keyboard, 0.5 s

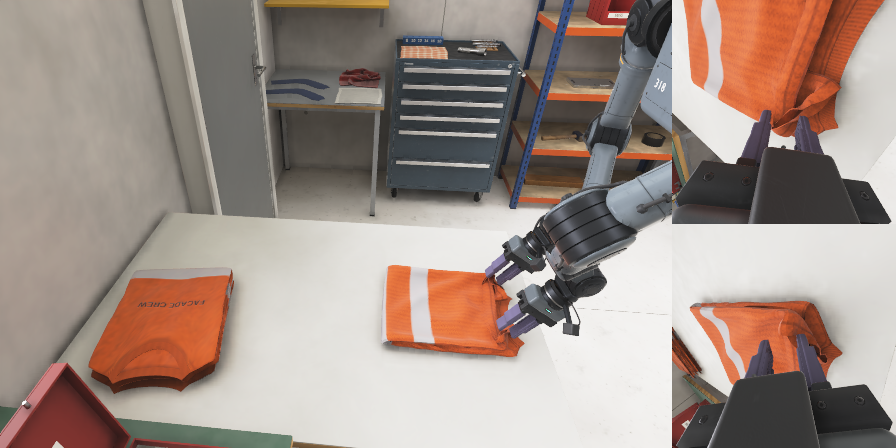R 431 811 890, -56 83 6, 82 56 -8, 32. L 409 811 707, -56 83 6, 82 56 -9, 32. Base. Camera 869, 0 58 81, 100 0 0

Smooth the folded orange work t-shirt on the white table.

R> a12 r14 w1 k1 l10 x3 L> a11 r13 w2 k1 l10 x3
